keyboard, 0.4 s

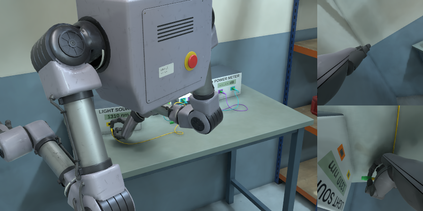R -231 734 1435, -96 12 27, 4 96 -27, 0, tips 16 35 108, 21 54 110, 5 45 64, -12 43 56, -28 40 52. L -481 563 986, -28 85 46, 59 52 -61, 29, tips 56 -104 74, 30 -143 97, 5 -153 102, -20 -145 97, -44 -122 85. Base. Camera 789, -1 40 92, 100 3 0

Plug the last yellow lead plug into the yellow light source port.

R> a15 s17 q3 L> x1 B 17 10 -3.8
